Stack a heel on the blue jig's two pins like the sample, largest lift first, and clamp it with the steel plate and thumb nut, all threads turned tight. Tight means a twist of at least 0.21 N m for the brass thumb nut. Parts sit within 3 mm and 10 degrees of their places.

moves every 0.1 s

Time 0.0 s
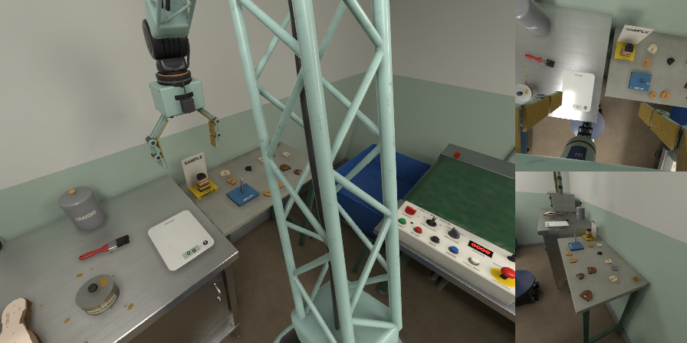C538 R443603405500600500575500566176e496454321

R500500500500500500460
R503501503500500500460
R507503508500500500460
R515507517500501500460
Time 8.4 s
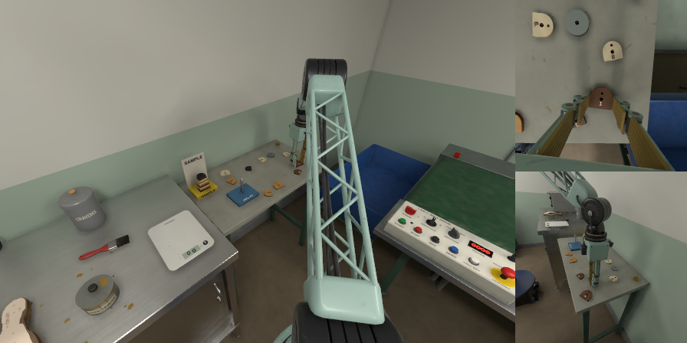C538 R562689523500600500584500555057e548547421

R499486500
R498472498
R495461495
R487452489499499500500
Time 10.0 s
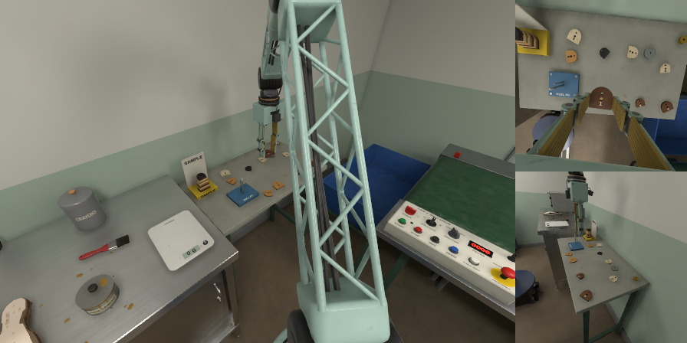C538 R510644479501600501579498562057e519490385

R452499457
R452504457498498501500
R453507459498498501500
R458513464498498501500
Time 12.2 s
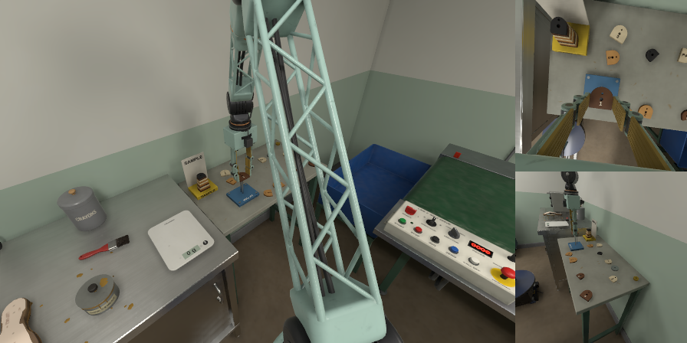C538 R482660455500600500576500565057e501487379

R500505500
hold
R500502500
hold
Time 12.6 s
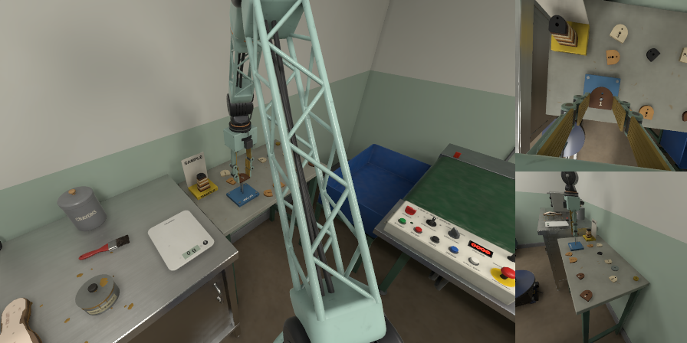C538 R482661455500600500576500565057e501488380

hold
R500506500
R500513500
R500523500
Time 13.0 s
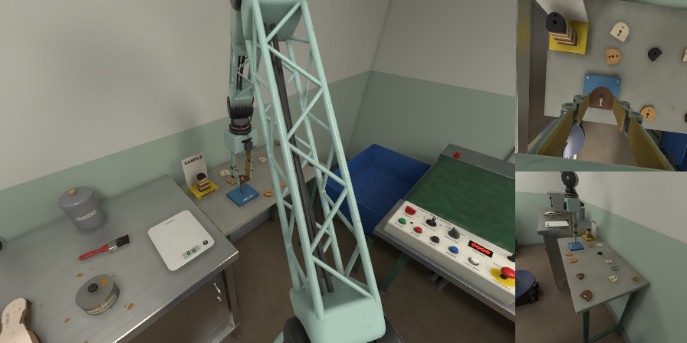C538 R482665455500600500576501565057e501489381

R500529500
R499534500
R500534500
R500531500
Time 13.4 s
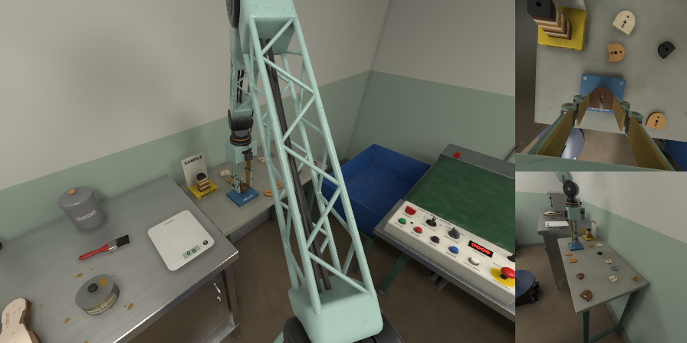C538 R482678455500600499576500565057e499496388

R500526500
R500518500
R500511500
R500506500
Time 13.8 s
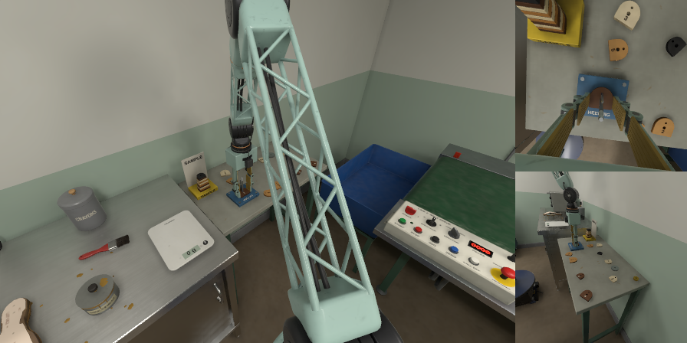C538 R482685455500600500576500565057e498502392

R500503500500500500512
hold
hold
hold
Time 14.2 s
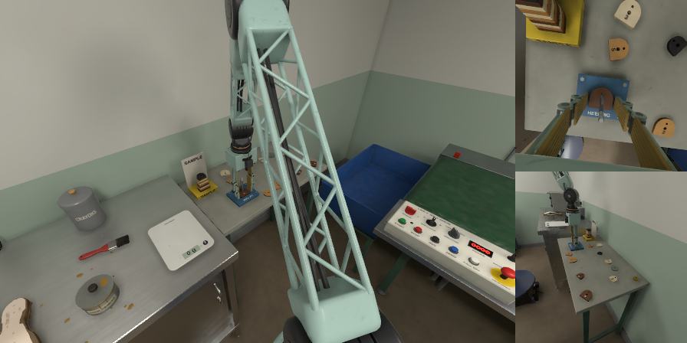C538 R482686455500600500576500565070e498502393

hold
hold
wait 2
R500493500
R500484500
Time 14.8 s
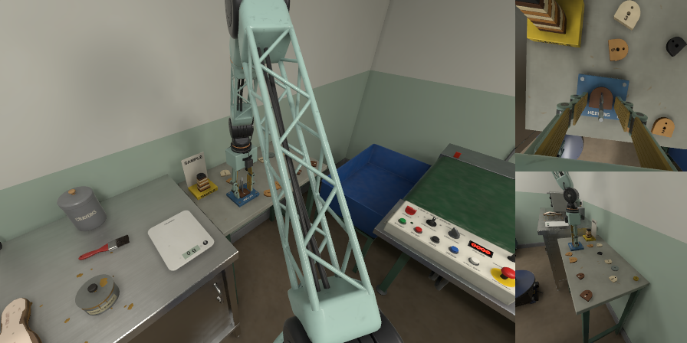C538 R482684455500600500576500565070e498501392

R500469500
R500459500
R500454500
R501457500
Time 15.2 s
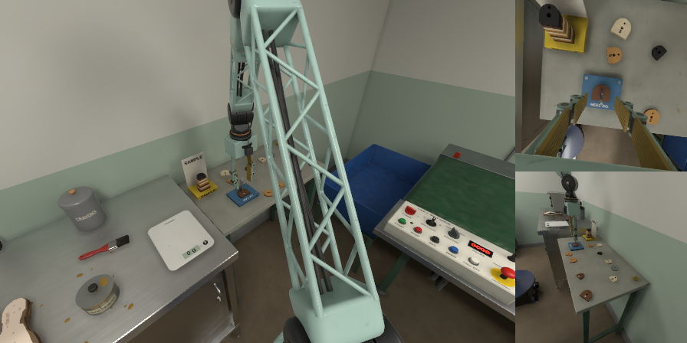C538 R482668455500600501576500565070e500492384

R510466505
R521473510499501500500
R539483517499502500500
R553491522499503500500
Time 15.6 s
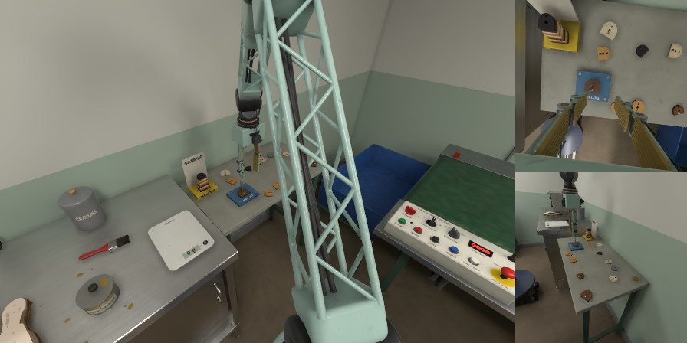C538 R493657459500600500577500564070e506486380

R561500526500504500500
R562508526500504499500
R560516526501504499500
R556525524500504499500
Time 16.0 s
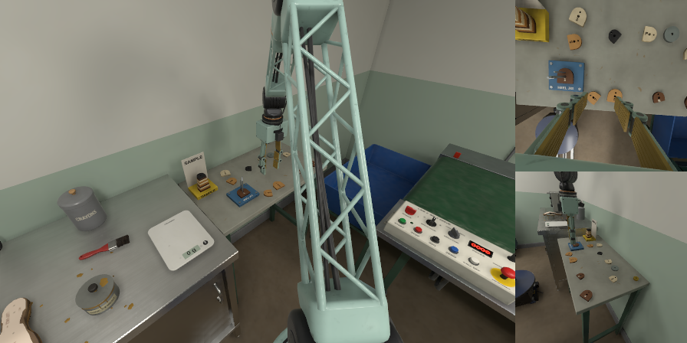C538 R518661470499600499581502559070e521491386

R543533518501503498500
R528539512501502498500
R513539505
R505535503
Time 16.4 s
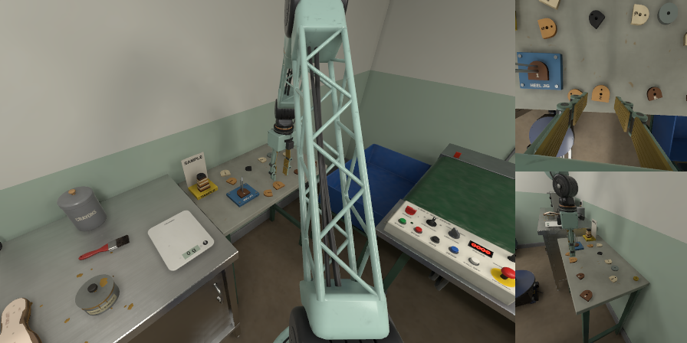C538 R528676474499600498582502557070e528502396

R500525500
R499515500
R499507499
R499502499
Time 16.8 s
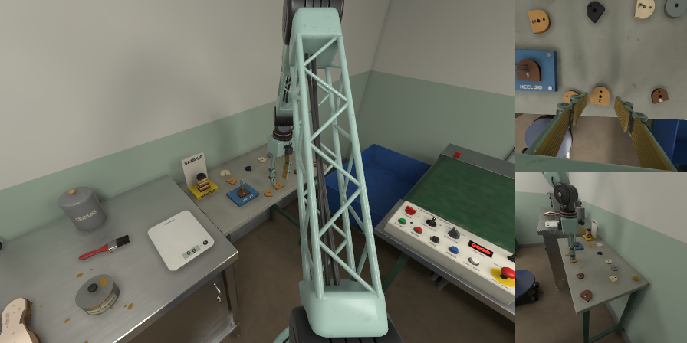C538 R528682474500600500582500557070e528506399

hold
hold
R500504500
R499509499
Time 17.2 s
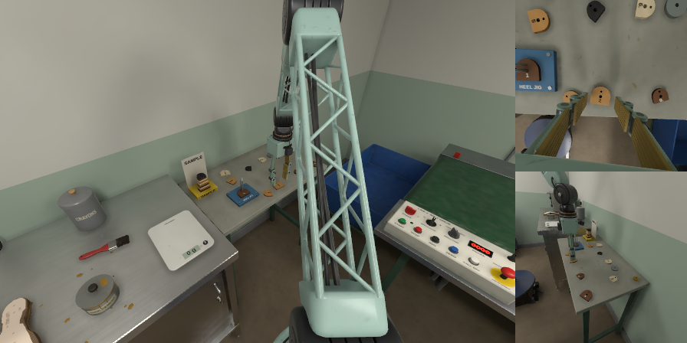C538 R528683474500600500582500557070e528506399

R499515499
R499517499
R500515499
R500511499
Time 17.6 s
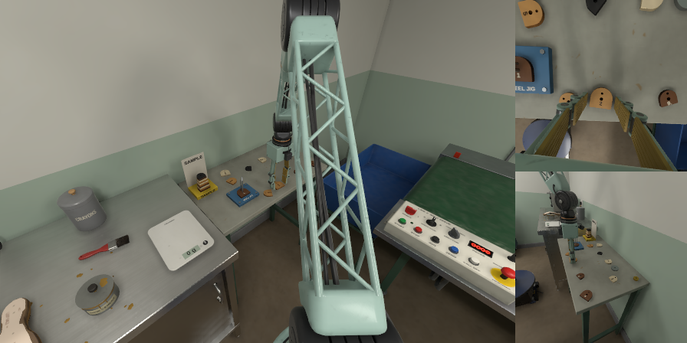C538 R528689473500600500582500557070e528510402

hold
hold
hold
R500500500500500500478
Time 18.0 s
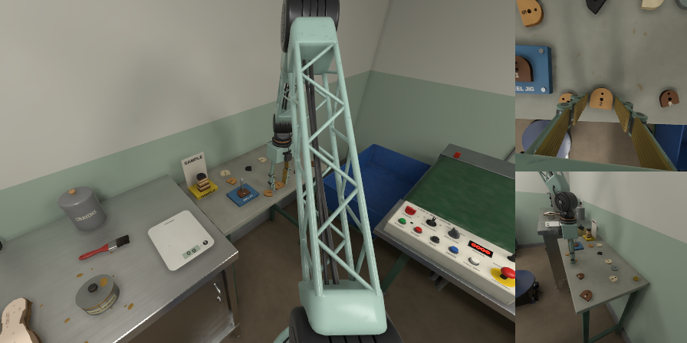C538 R528689473500600500582500557070e528510403

hold
hold
hold
hold
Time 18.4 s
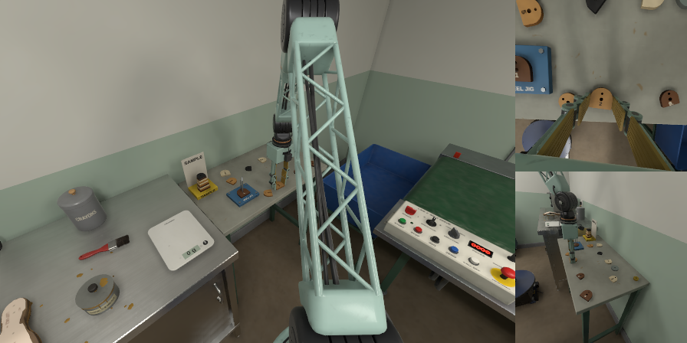C538 R528690473500600500582500557056e528510403

hold
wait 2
R500494500
R500486500
R498473500
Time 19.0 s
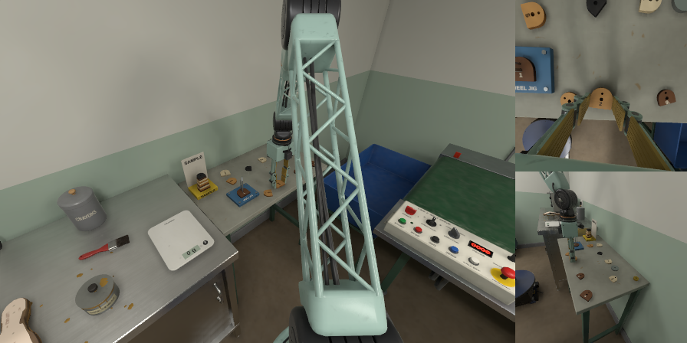C538 R528686473500600500582500557056e528509401

R496463498500499500500
R489452495500498500500
R481446492499498500500
R471448488499498500500
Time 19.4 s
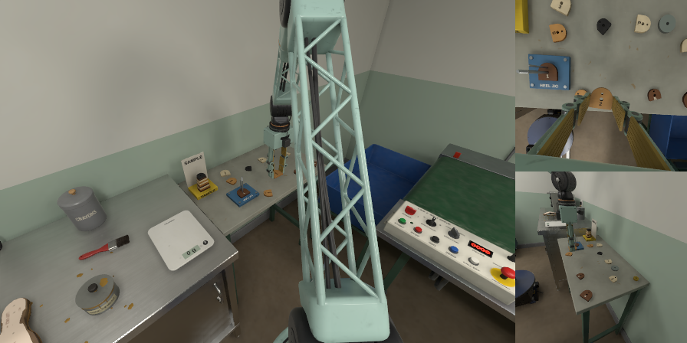C538 R522666471500600501581499559056e525497392

R463454485498497500500
R456462481498497500500
R450469479498497500500
R446480478499497500500
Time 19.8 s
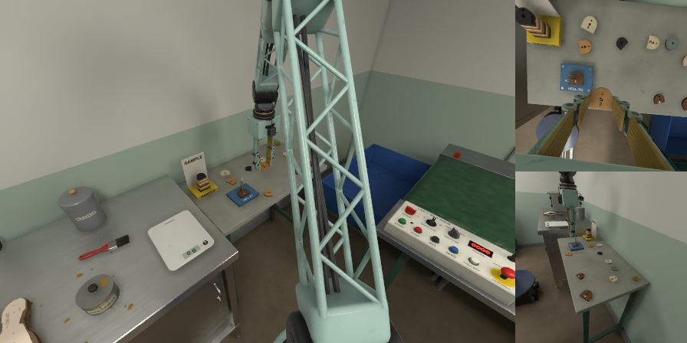C538 R504651464501600501578499562056e516485380

R446488477499497501500
R450499479
R457506482498498502500
R470516488
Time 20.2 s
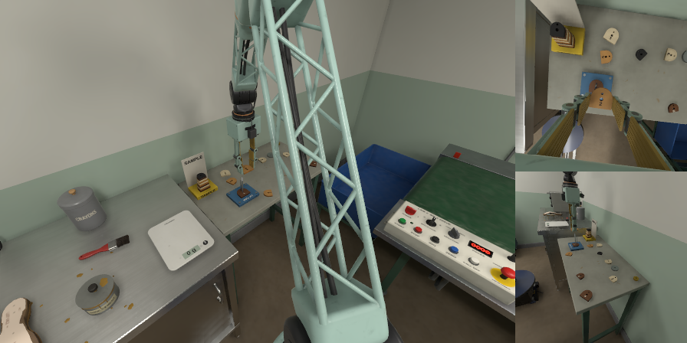C538 R485651456501600500576499565056e504482374

R483521493499499501500
R493519497
R497512499
R500505499
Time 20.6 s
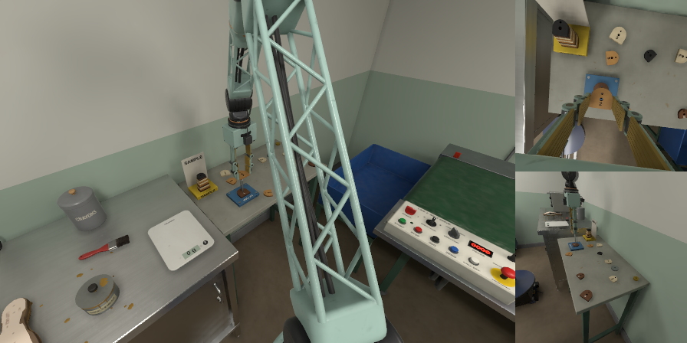C538 R482657455500600500576500565056e501485377

hold
hold
hold
R499501500
R499502501
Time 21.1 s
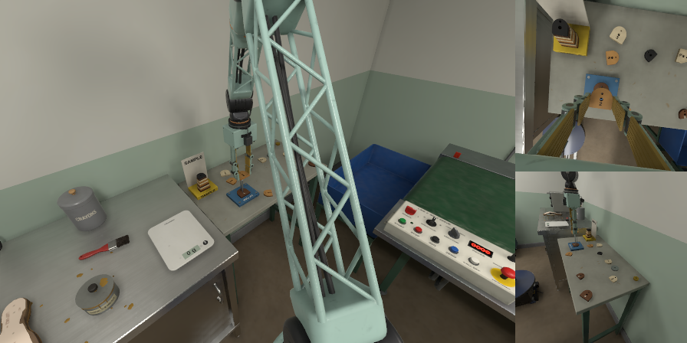C538 R482657455500600500576500565056e501486378

R499504501500499500500
R500505500
R500505500
R500505500
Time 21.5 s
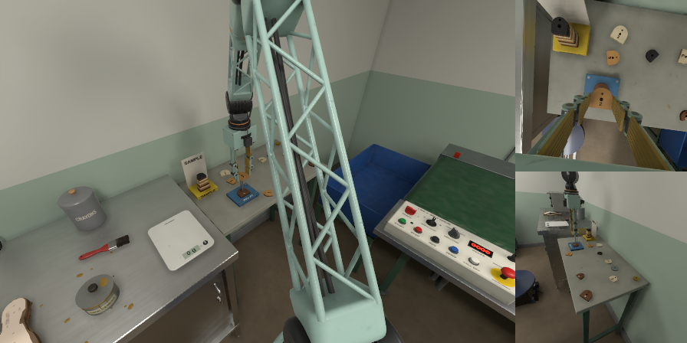C538 R482659455500600500575500566056e501487379

R500505500
R500505500
R500504500
hold
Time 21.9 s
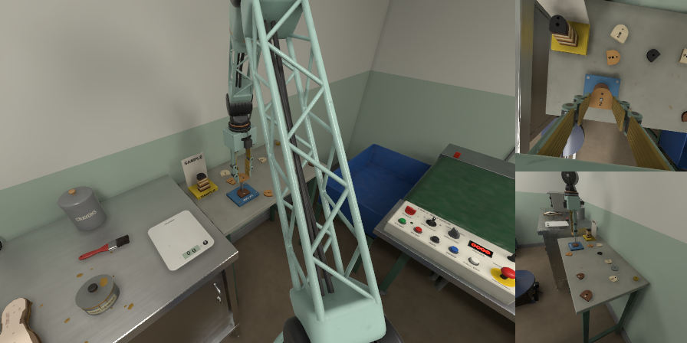C538 R482661455500600500575500566056e500488380

hold
hold
R500505500
R500512500
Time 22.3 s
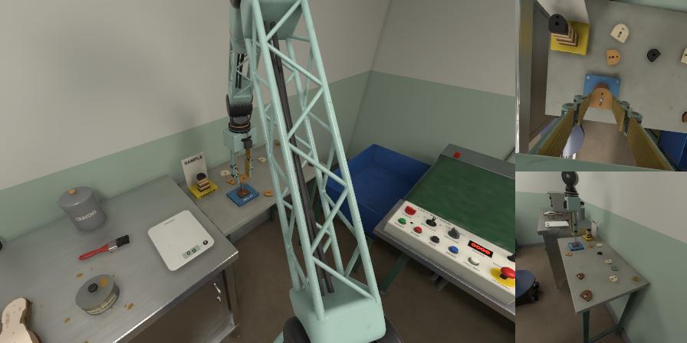C538 R482663455500600500575500566056e500488380

R500522500
R500528500
R500532500
R500531500
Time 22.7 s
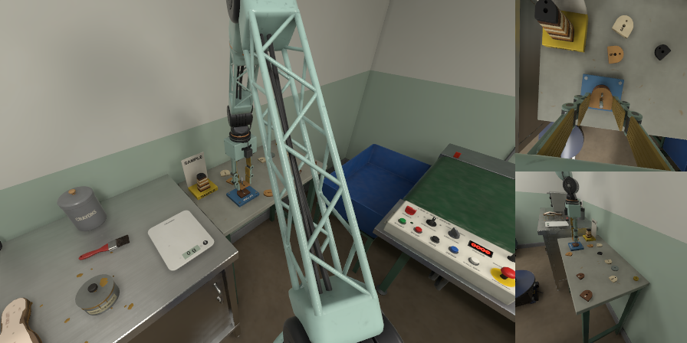C538 R482672455500600500575500566056e499494386

R500528500
R500523500
R500516500
R500510500
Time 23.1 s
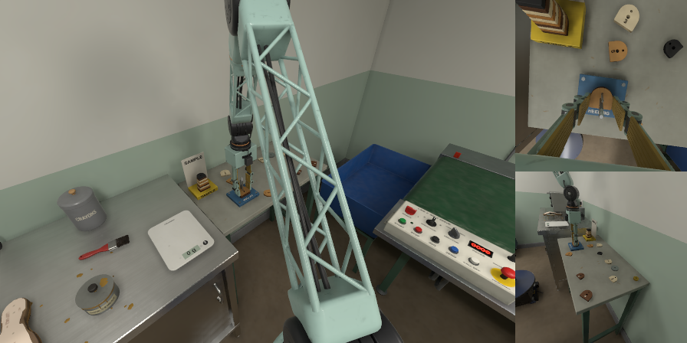C538 R482683455500600500575500566056e498500391

R500505500
R500502500500500500512
hold
R500501500
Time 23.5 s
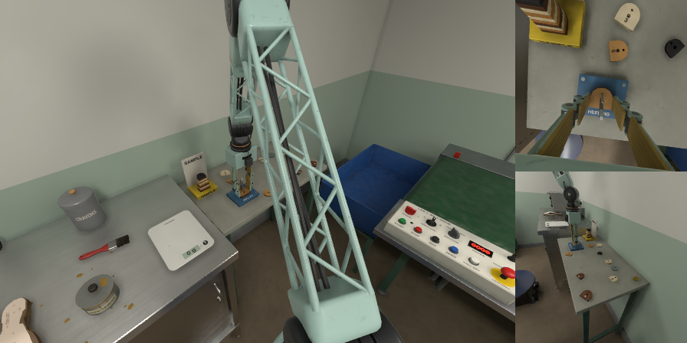C538 R482684455500600500575500566062e498501391

hold
hold
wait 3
R500494500
R500487500
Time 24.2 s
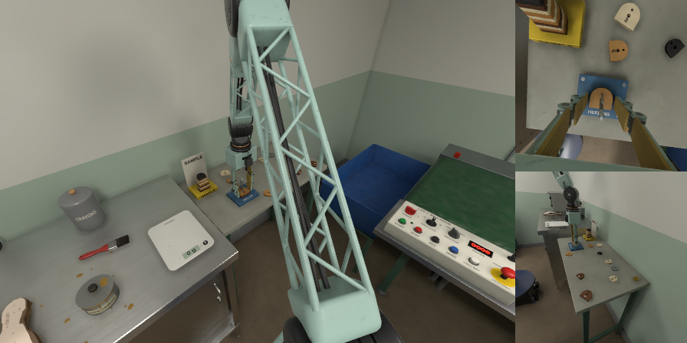C538 R482683455500600500575500566068e498500391

R500474500
R500465500
R499461501
R498466503499501500500
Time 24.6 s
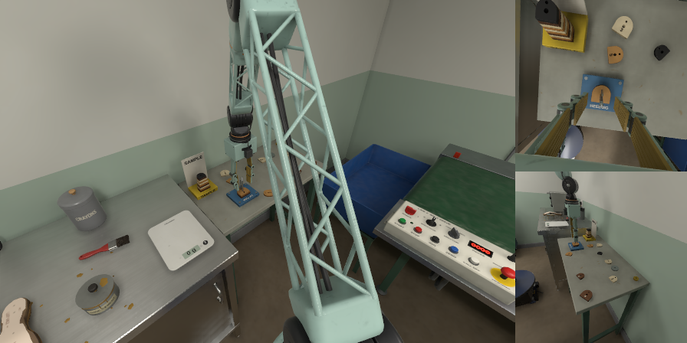C538 R482670455500600501575499566068e499493384

R492473514499503500500
R484479526499505500500
R475488539499508500500
R470497549500510500500
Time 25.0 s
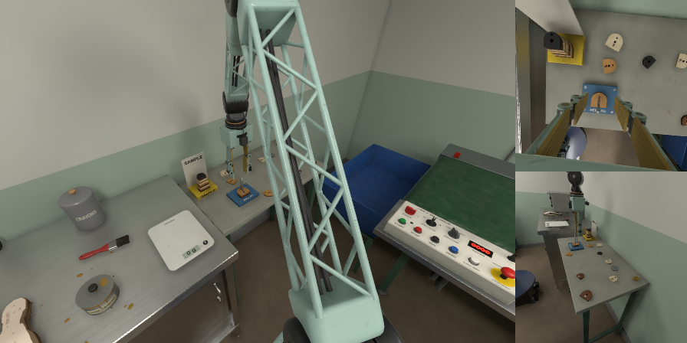C538 R476661464500600500580500560068e497493384

R468505554500511500500
R467510554501512500500
R468517553502512500500
R469523550502512501500
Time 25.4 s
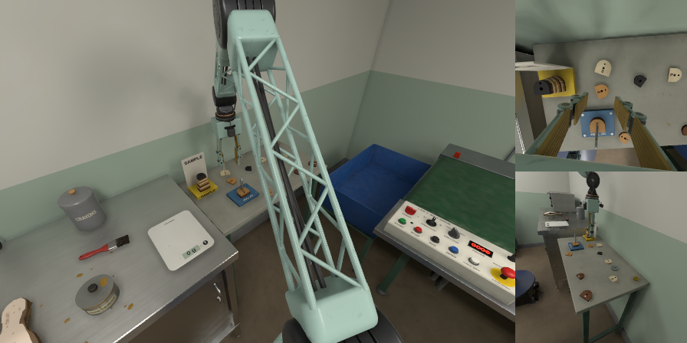C538 R463664486501600498589500546068e490509396

R474529543502510501500
R480532534503508501500
R487531522503506501500
R493528512503504501500
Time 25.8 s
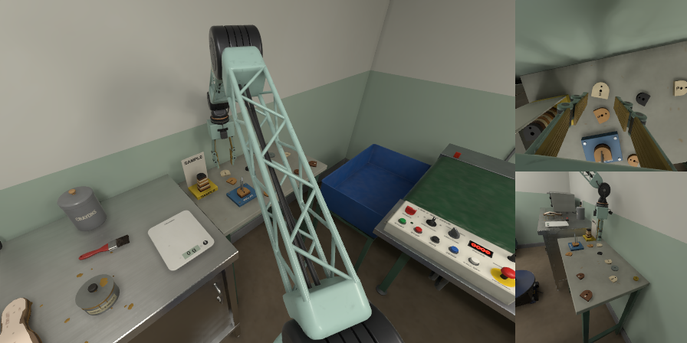C538 R455675500501600498594500535068e484528407

R497522504
R499514501
R500507500
R500503500501501501500
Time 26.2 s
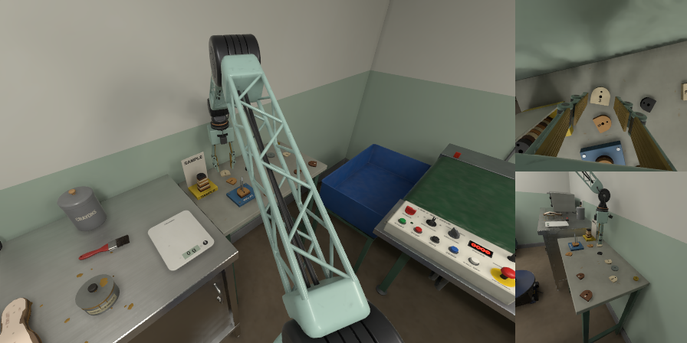C538 R454682501501600499594500534068e484531408

hold
hold
R500505499
R499509499500501500500
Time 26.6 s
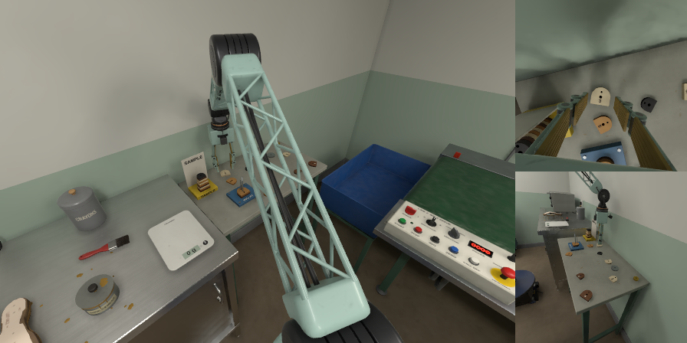C538 R454682501500600500594500533068e484531408

R499515499500502500500
R499517499500503500500
R500515499
R500510500
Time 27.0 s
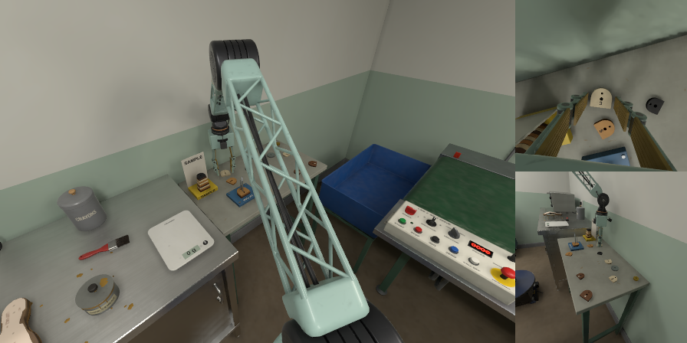C538 R454688501500600500595500530068e483534410

R500504500
hold
R500500500500500500478
R500500500
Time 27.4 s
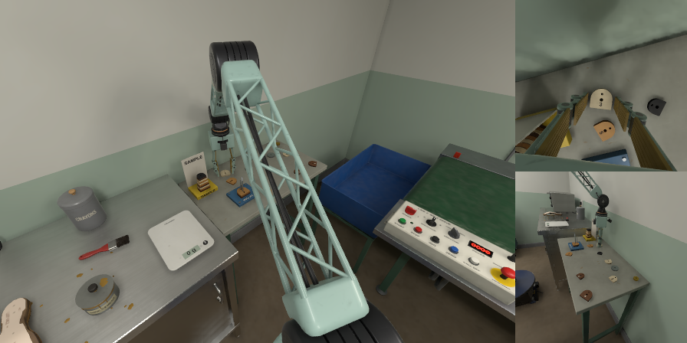C538 R454689501500600500595500530068e483535410

hold
hold
hold
hold
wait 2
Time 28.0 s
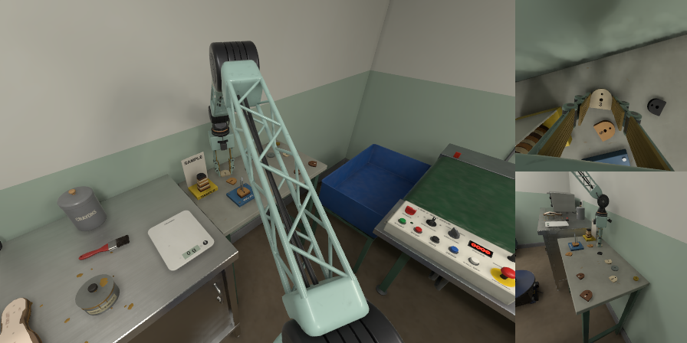C538 R454690501500600500595500530054e483535410

R500494500
R500486500
R501472498500498500500
R503460495500496500500
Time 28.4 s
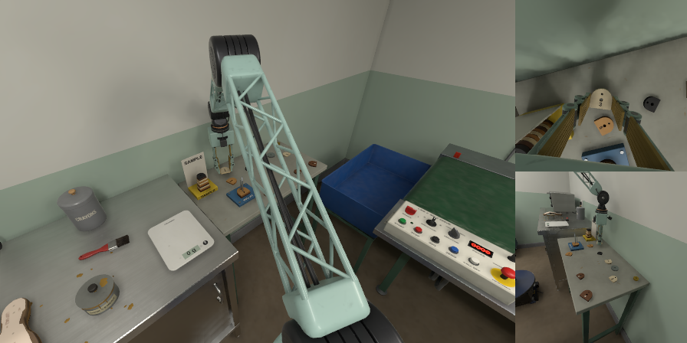C538 R454682500500600500595500532054e484531408

R507449488500493500500
R512445481499491500500
R518447471499490499500
R523453464498490499500
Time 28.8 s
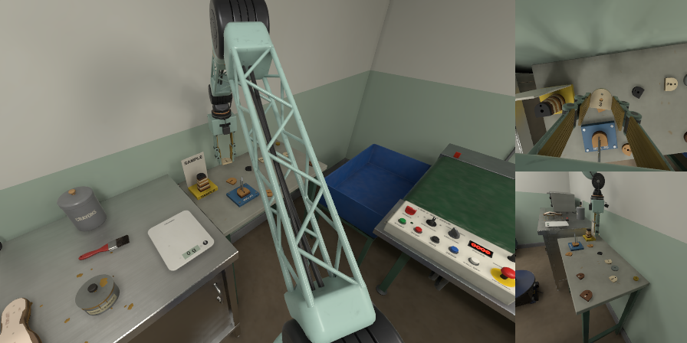C538 R460661491500600502590500544054e488512398

R527462456498489499500
R531470452497489499500
R533479448497489499500
R533488448497490499500
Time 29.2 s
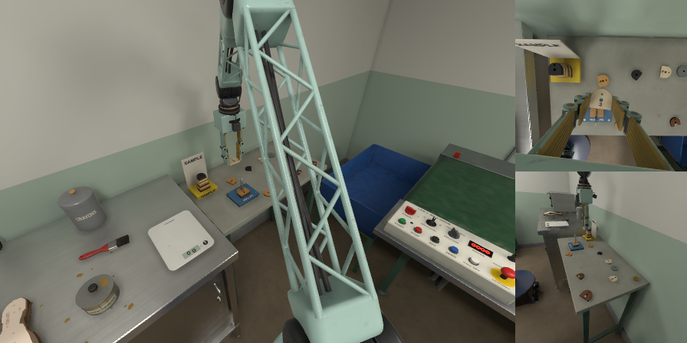C538 R472649472499600502582499557054e496492383

R530499452497491499500
R526507458497493499500
R519515470497495499500
R512520482498497499500
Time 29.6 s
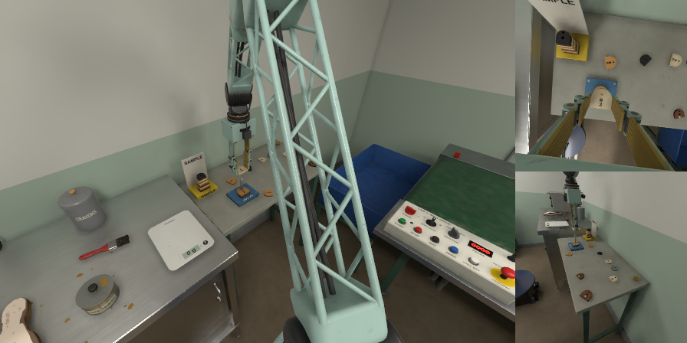C538 R481653456499600501577500564054e501483375

R506519492
R502514497499499499500
hold
hold
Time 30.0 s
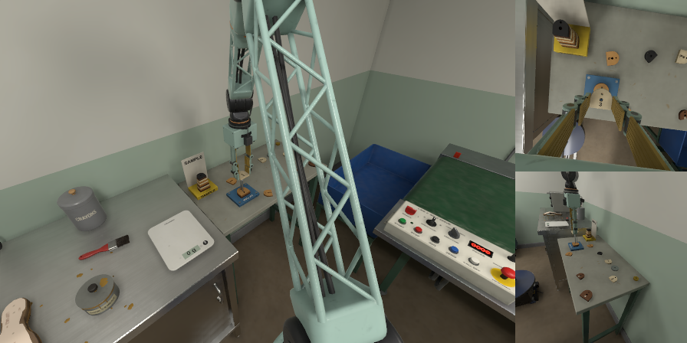C538 R482657455500600500576500565054e501486377

R500500500
hold
hold
R500502500
R500504500
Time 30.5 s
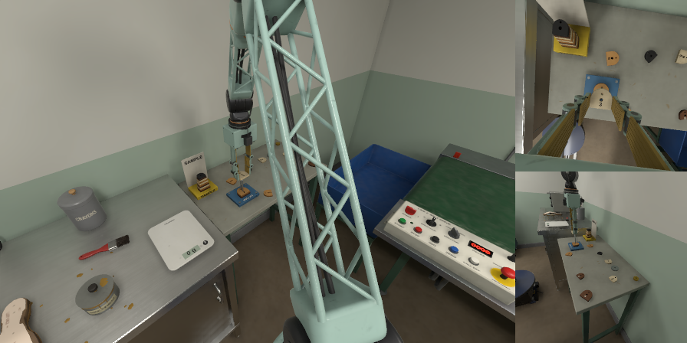C538 R482658455500600500576500565054e501486378

R500505501
R500505500
R500505500
R500505500
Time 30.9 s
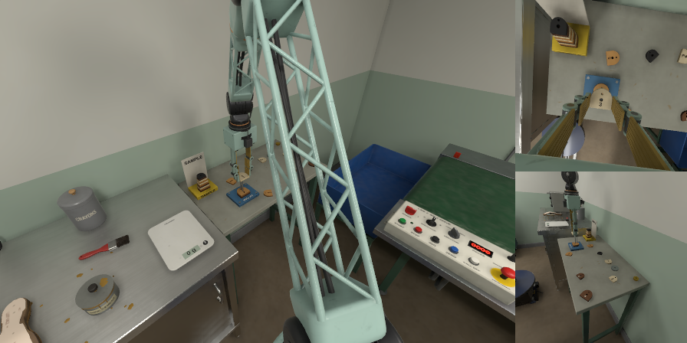C538 R482660455500600500576500565054e501487379

R500504500
R500504500
hold
hold
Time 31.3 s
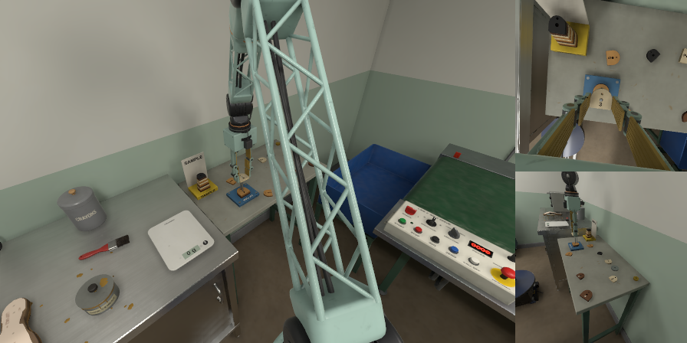C538 R482661455500600500576500565054e501488380

hold
R500507500
R500516500
R500528500
R500534500
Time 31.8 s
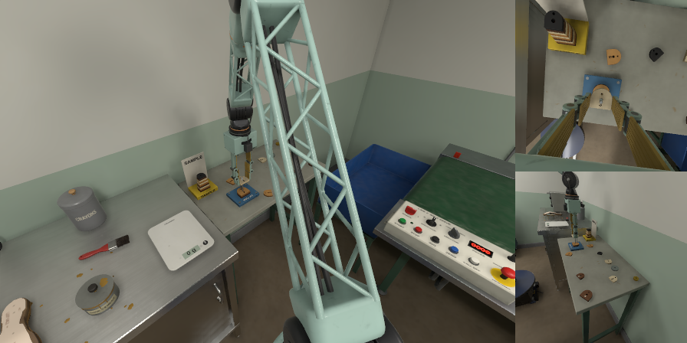C538 R482667455500600500576500565054e500491383

R500535500
R500531500
R500522500
R500514500
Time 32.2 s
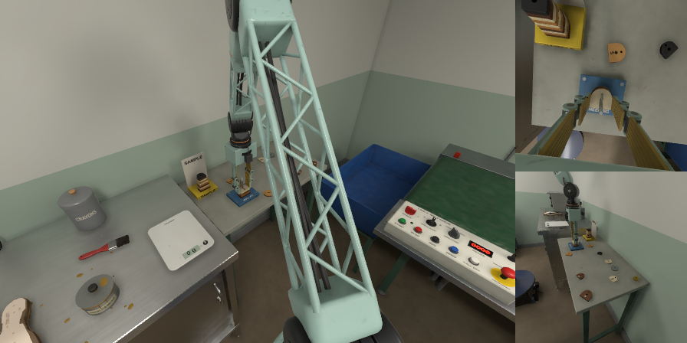C538 R482680455500600500576500565054e498499390

R500506500
R500503500500500500512
hold
hold
